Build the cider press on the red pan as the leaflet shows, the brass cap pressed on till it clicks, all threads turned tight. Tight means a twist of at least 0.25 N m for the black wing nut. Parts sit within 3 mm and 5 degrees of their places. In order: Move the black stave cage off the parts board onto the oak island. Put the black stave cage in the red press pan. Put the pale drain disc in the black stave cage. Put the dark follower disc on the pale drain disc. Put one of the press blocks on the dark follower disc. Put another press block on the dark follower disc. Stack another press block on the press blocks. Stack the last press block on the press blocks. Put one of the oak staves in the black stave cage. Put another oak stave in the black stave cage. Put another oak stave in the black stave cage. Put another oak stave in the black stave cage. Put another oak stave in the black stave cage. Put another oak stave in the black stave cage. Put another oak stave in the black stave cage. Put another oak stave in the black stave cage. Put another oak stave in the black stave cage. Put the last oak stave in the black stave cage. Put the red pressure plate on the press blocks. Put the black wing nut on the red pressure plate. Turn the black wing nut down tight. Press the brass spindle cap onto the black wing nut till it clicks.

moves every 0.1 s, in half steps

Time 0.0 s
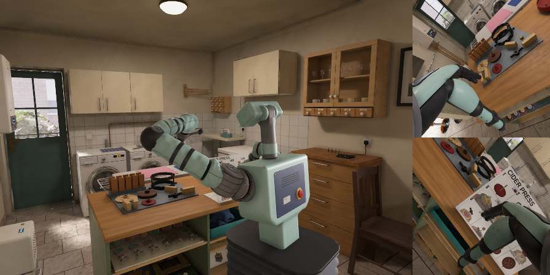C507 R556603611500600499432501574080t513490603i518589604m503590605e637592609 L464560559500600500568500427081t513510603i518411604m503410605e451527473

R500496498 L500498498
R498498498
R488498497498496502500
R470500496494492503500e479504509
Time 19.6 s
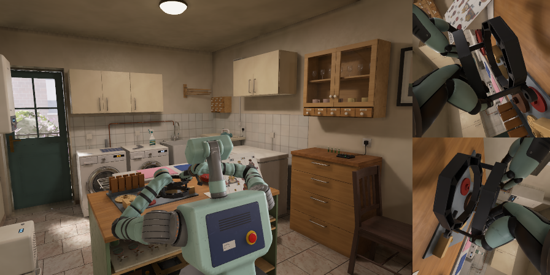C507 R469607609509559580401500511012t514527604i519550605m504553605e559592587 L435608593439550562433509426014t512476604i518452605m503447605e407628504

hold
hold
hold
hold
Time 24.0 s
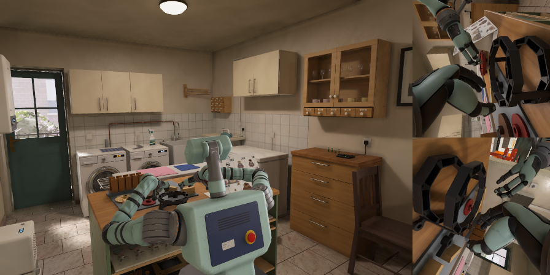C507 R466619615469557576408500462033t513516604i518562605m504563606e574596586 L434618593475571566420524444034t512484604i518437605m503437605e399629496

R500488516502466500500 L496496498491520479500
R498492516502466502500 L496510498492516483500
R498498516502468500500 L498522498495510489500
R499510512502474500500 L500520496
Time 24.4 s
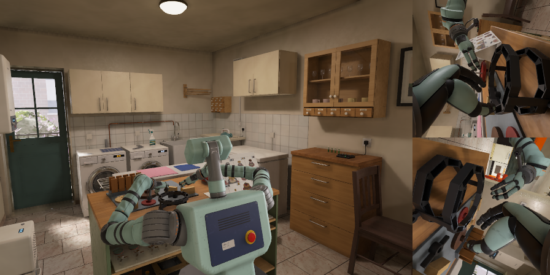C507 R465618619451556566420500440033t513516604i518562605m504563606e575595586 L434621593492576564418531452034t512484604i518437605m503437605e399630495

R499524506500482500500 L500506496500502498500
R500520500500490500500 L502498498
R500506498
hold
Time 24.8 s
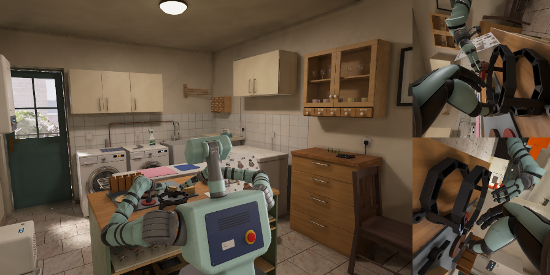C507 R465622620445556562426500433033t513516604i518562605m504563606e574600586 L435622593493577564418532453034t512484604i518437605m503437605e399631495

R500498496
hold
hold
L500496496
R498496498 L501494494
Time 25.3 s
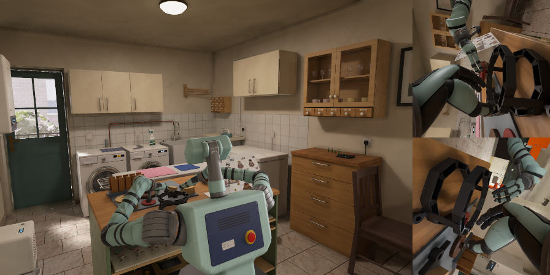C507 R465622620445556562425500433033t513516604i518562605m504563606e574600586 L435622593493577564418532453034t512484604i518437605m503437605e399630495

hold
hold
hold
Le487476494
L502496498e467446486
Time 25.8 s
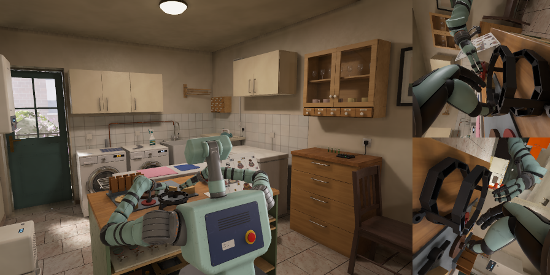C507 R465622620445556562426500433033t513516604i518562605m504563606e574600586 L435622593493577564418532453034t512484604i518437605m503437605e398628494

Le464430483
Le468426484
Le475424487
Le481426490
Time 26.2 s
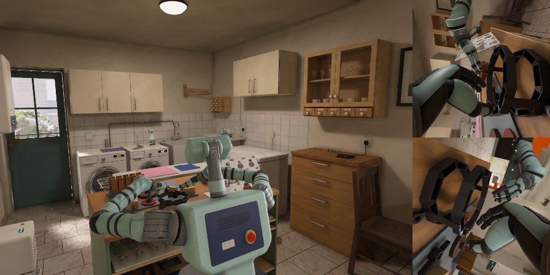C507 R465622620445556562425500433033t513516604i518562605m504563606e574600586 L435622593493576564418532453034t512484604i518437605m503437605e390612490

Le489426495
L500498496e494440497
L500496496e500468500
hold
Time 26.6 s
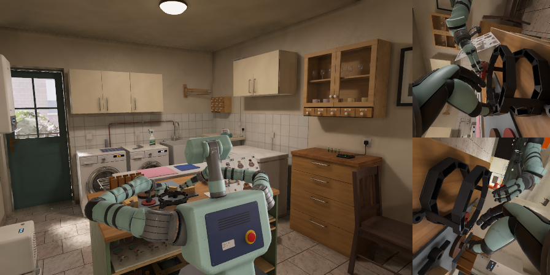C507 R465622620445556562425500433033t513516604i518562605m504563606e574600586 L434622593493576564418532453034t512484604i518437605m503437605e388599488

hold
hold
R500500498 L500502498
R497522496 L496524498498500502500
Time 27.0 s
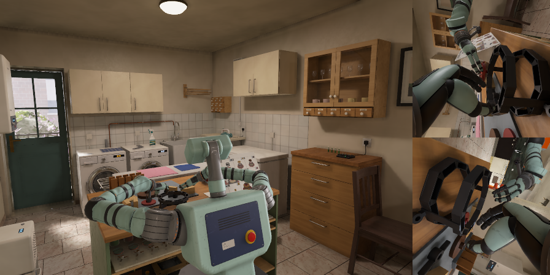C507 R465623620445556562425500433033t513516604i518562605m504563606e574600586 L434622593493576564418532453034t512484604i518437605m503437605e388599488

R495542495 L494544499498500504500
R496544498e494522501 L496546500
R498536498 L498538498
R500518496 L500520496
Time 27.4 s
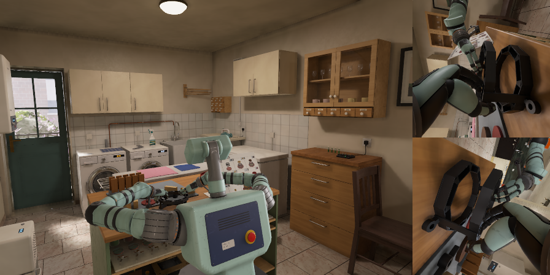C507 R464632620445556562425500433033t513516604i518562605m504563606e573604586 L433632593492577563417530453034t512484604i518437605m503437605e388604488

hold
hold
hold
Rt500502500i500497500m500497500 Lt500498500i500502500m500503500
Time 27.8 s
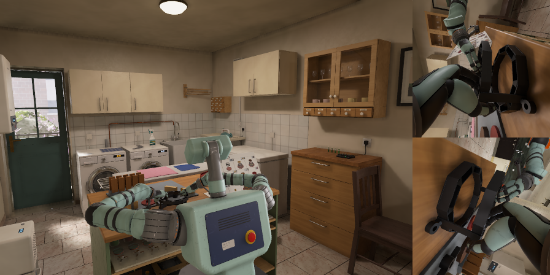C507 R464633620445556562425500433033t513516604i518562605m504563606e573604586 L433633593492577563417530453034t512484604i518437605m503437605e388605488

Rt500504500i500495500m500495500 Lt500495500i500504500m500505500
Rt500504500i500494500m500494500 Li500504500m500505500
Rt500504500i500494500m500494500 L502496498t500496500i500504500m500505500
Rt500503500i500494500m500494500 Lt500496500i500504500m500505500
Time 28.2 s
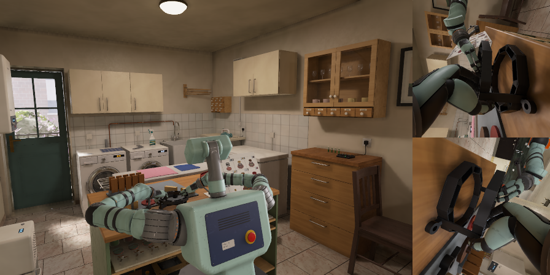C507 R464633620445556562425500433022t513521604i518555606m504556606e573604586 L433633593492577563417530453024t512479604i518442605m503444605e388605488

Rt500503501i500494500m500494500 Lt500496500i500504500m500505500
Rt500503501i500494500m500494500 Lt500496500i500504500
Rt500504500i500499499m500499499 Lt500498500i500504500m500500499
Rt500505498i500495498m500497498 Lt500497499i500502499m500503498
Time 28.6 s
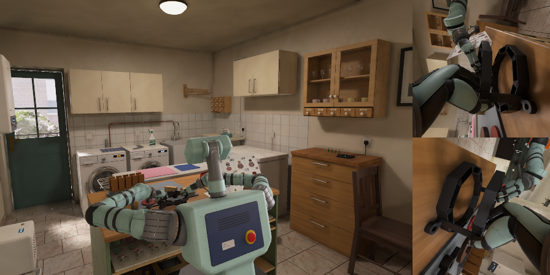C507 R464633620445556562426500433017t513523605i518553606m504553606e573604586 L433633593492577563417530453020t512477605i518445606m503445606e388605488

Rt501515495i499489496m500494497 Lt501487496i499508497m500507497
Rt502523492i499483494m500490496 Lt502478492i499513495m501510497
Rt502525491i499482493m500490496 Lt503476491i499515495m501510497
R502492498 L500492496m501510496
R502468498 L502470496i500515495m500511496
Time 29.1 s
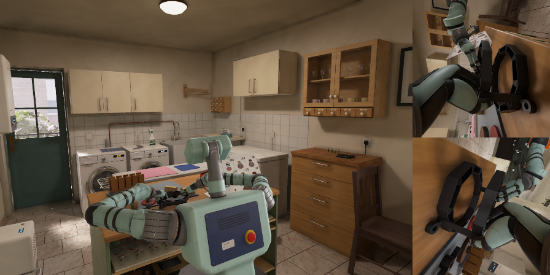C507 R464632620445556562426500433014t513524604i517551605m503552605e573604586 L433633593492577563417530452016t513474604i517446605m504446606e388605488

R502440500 L504442500
R507416505500502502500 L507416507
R512400514 L512400514
R516394520e490458501 L516394518500502500500
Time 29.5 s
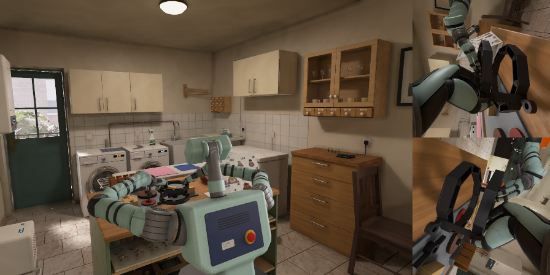C507 R465614623445556562425500434014t513524604i517551605m503552605e574598586 L435614596492577563417530453016t513475604i518446605m503446606e390597491

R515396522500502500500 L515394522
R515396524 L513396524e530452536
R515396524 L513396524e534452536
R515394522 L515394522502502498500e539458541
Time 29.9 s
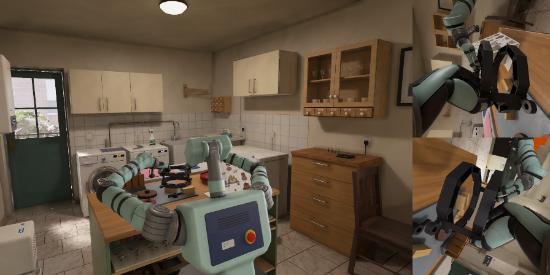C507 R469592629446556562425500434014t513524604i517551605m503552605e571588586 L438592602493578563417530453016t513475604i518446605m503446606e396586498

R515396522502502500500 L515394522e544456538
R515394522502504500500 L513394522
R516396520 L513396522502500500500
R516398520 L513396522
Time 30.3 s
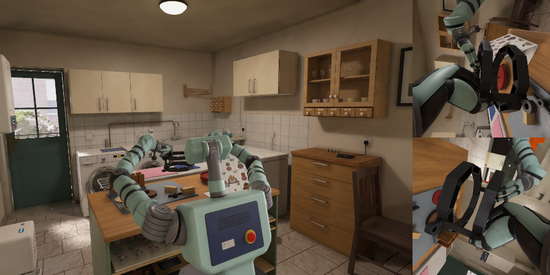C507 R472570635446556563424500435014t513524604i517551605m503552605e564578584 L441570609494578563416530454016t513475604i518446605m503446606e407575507

R514402520 L511400522502500500500
R510418515 L510418515
R509440509 L507440509502500500500
R504466502 L504466502
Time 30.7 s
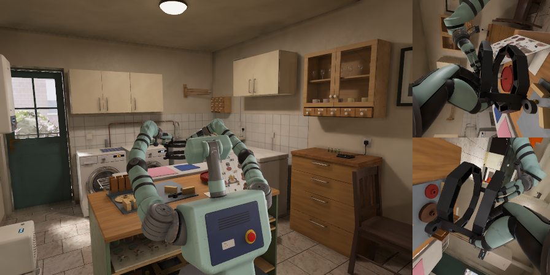C507 R474555639446556563424500435014t513524604i517551605m503552605e553568581 L443555613494578563416530455016t513475604i519446605m503446606e423564514

hold
R499494496500502500500
R499496494
hold
